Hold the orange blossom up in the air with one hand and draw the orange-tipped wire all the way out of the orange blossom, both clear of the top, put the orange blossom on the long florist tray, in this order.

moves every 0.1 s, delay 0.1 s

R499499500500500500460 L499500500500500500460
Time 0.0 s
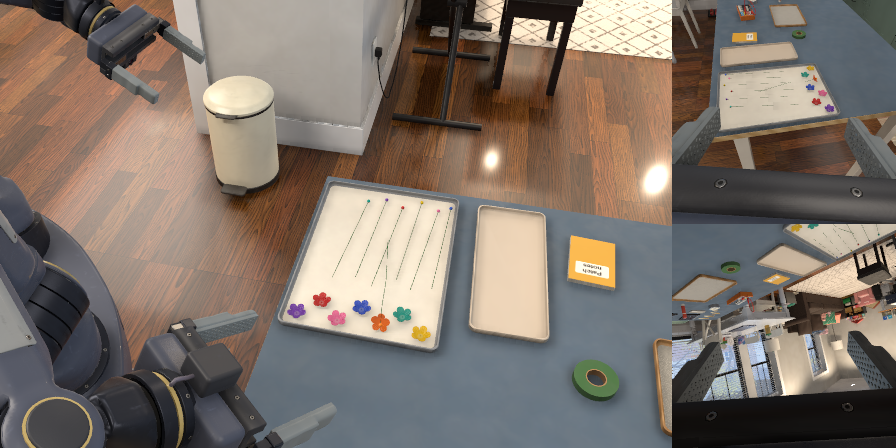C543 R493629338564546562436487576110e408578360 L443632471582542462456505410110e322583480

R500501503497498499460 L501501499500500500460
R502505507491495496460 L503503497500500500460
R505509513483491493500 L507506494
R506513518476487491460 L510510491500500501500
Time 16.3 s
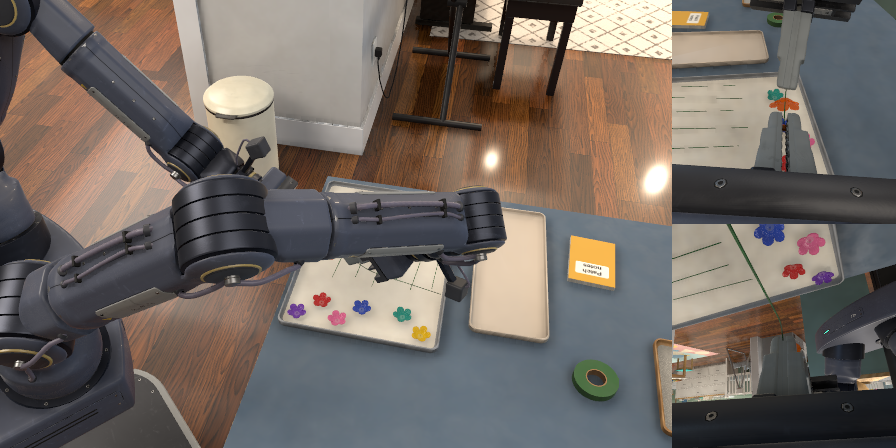C543 R507674416436567538447498415000e475611366 L497674422581545462457500410003e397591456

hold
hold
hold
hold
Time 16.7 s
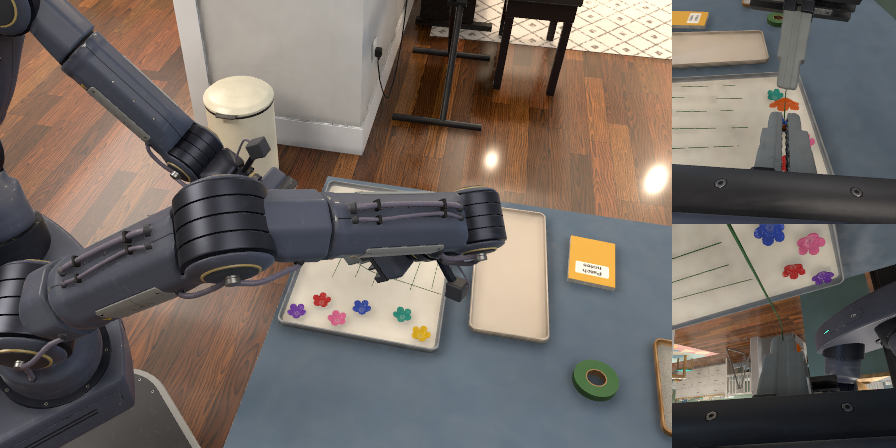C543 R507674416436567539447498415000e475611366 L497674422581545462457500410003e397591456

hold
hold
hold
hold
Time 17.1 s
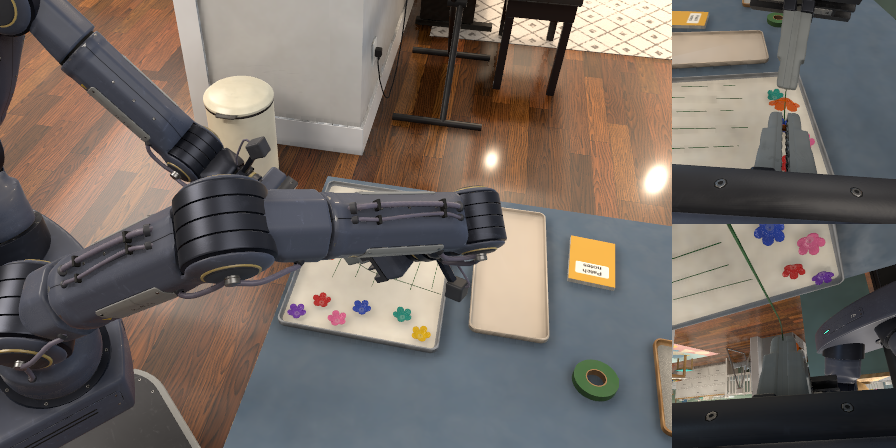C543 R507674416436567539447498415000e475611366 L497674422581545462457500410003e397591456

hold
hold
hold
hold
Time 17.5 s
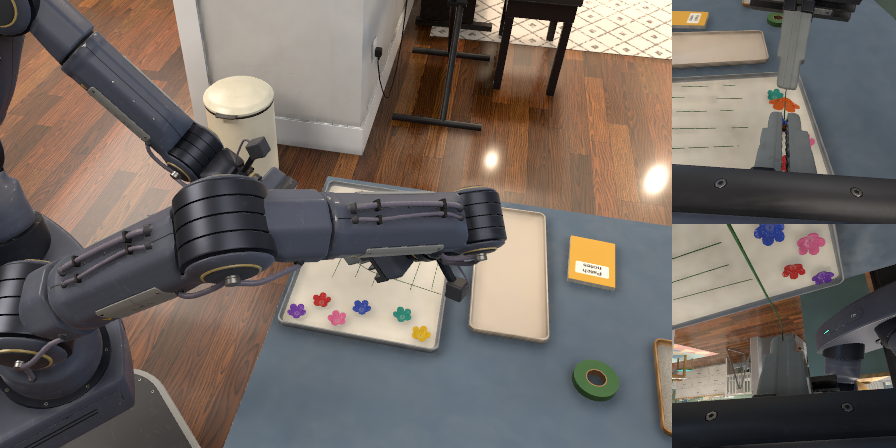C543 R507674416436567539447498415000e475611366 L497674422581545462457500410003e397591456

hold
hold
hold
hold
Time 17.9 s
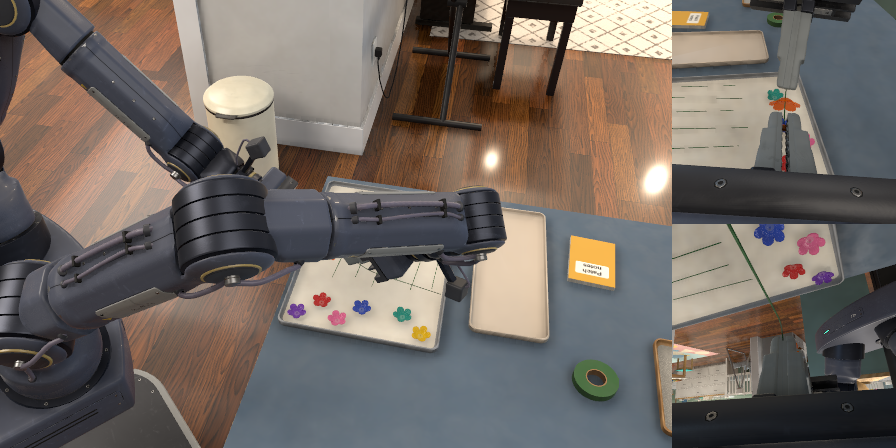C543 R507674416436567539447498415000e475611366 L497674422581545462457500410003e397591456

hold
hold
hold
hold
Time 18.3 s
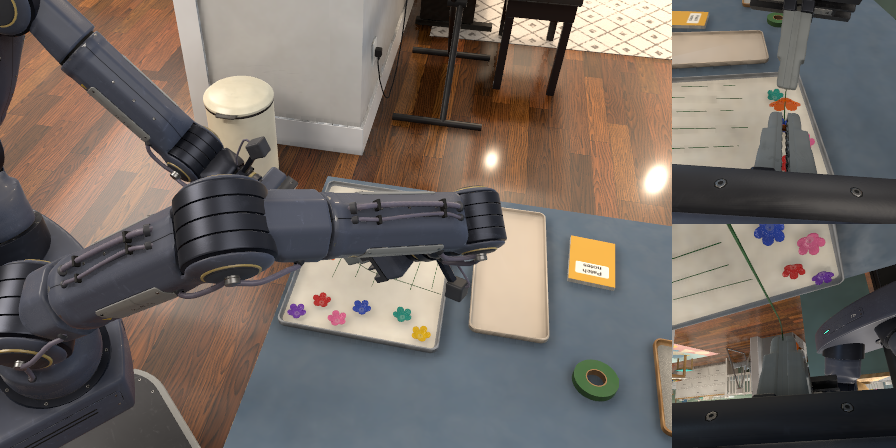C543 R507674416436567539447498415000e475611366 L497674422581545462457500410003e397591456

hold
hold
hold
R499499500500500500540
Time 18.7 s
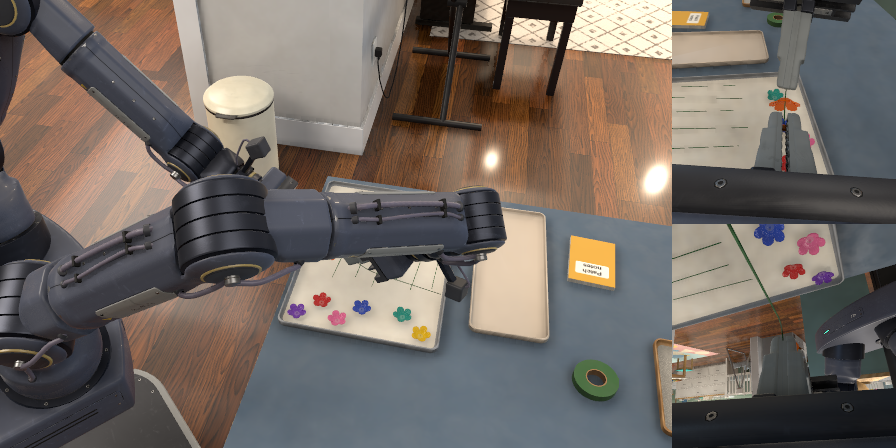C543 R507674416436567538447498415000e475611366 L497674422581545462457500410003e397591456

R499499500500500500540
R499499500500500500540
R499499500500500500540
R498499501500500500535
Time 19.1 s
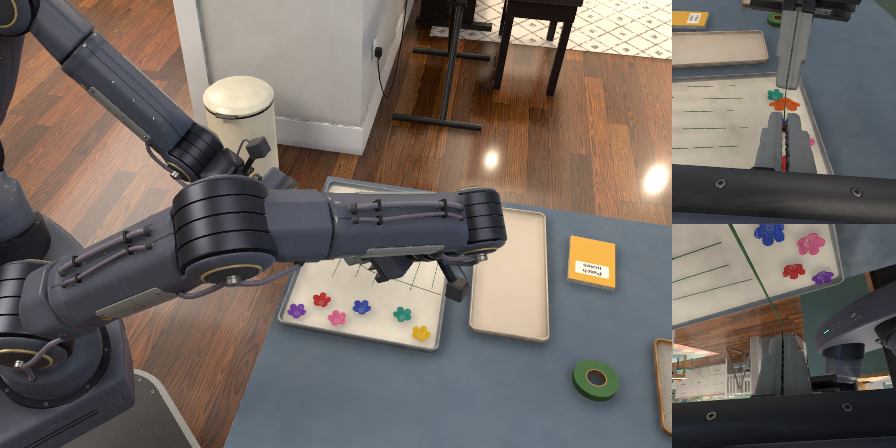C543 R507674416436567538447498415014e475611366 L497674421581545462457500410003e397591456

hold
hold
R499499500
hold
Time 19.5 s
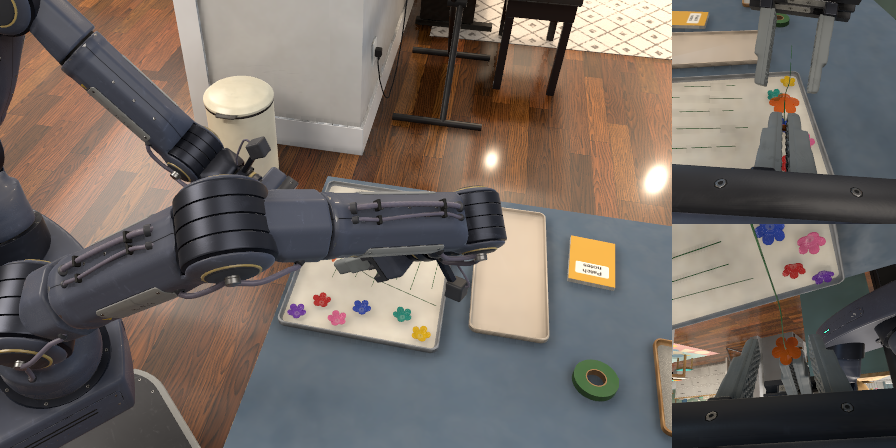C543 R507674417436567539447498415042e475611366 L497674421581545462457500410003e397591456

R498500500499499497500
R496500501497498493500
R494500502495496489500
R494501503493495486500
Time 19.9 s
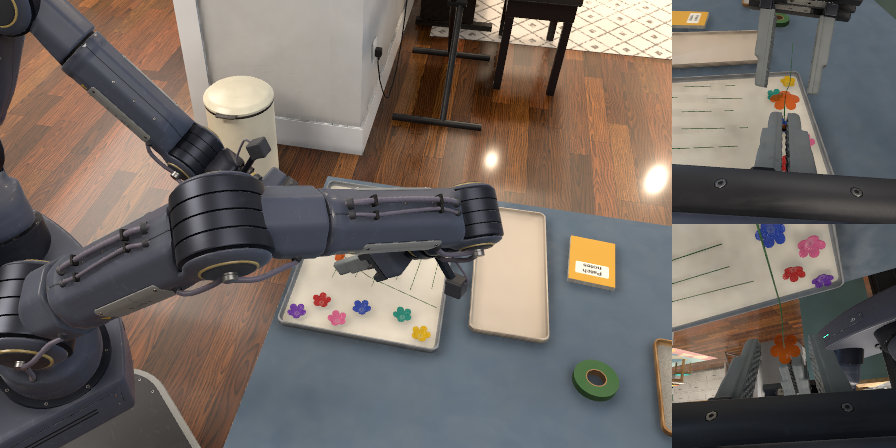C543 R507675417439570536448499415042e474609366 L498674421581545462457500410003e397591456

R493502503493494485500
R493501503492494484500
R493501503492494484500
R493501503493494484500
